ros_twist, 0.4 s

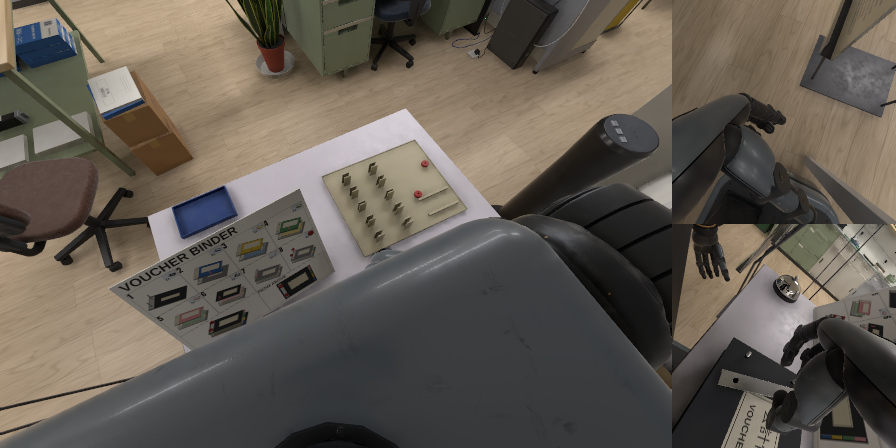R 151 -29 796, 2 1 -100, 6 100 1, 17, tips 18 22 107, 26 68 108, 6 44 74, -13 40 66. L -86 326 582, 69 -11 -72, 56 -54 62, 96, tips 17 13 122, 29 -106 123, 6 -107 125, -18 -107 121. Base. Head -25 66. Camera 104 -25 1502, 37 -17 -91, -42 -91 0

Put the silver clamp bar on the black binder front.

right_twist: {linear: {x: -0.001, y: -0.002, z: -0.010}, angular: {x: 0.00, y: 0.01, z: 0.17}}
right_gripper: {position: 0.018}
right_thumb: {thumb_x: -0.002, thumb_y: 0.007, thumb_z: -0.001}
right_index: {index_x: -0.001, index_y: 0.001, index_z: -0.001}
right_middle: {middle_x: 0.000, middle_y: 0.000, middle_z: 0.000}
right_ring: {ring_x: 0.000, ring_y: -0.004, ring_z: 0.000}
left_twist: {linear: {x: 0.000, y: 0.000, z: 0.000}, angular: {x: 0.00, y: 0.00, z: 0.00}}
left_gripper: {position: 0.096}
left_thumb: {thumb_x: 0.000, thumb_y: 0.000, thumb_z: 0.000}
left_index: {index_x: 0.000, index_y: 0.000, index_z: 0.000}
left_middle: {middle_x: 0.000, middle_y: 0.000, middle_z: 0.000}
left_ring: {ring_x: 0.000, ring_y: 0.000, ring_z: 0.000}
cmd_vel: {linear: {x: 0.000, y: 0.000}, angular: {z: 0.000}}
head: {pan: 0.00, tilt: 0.00}
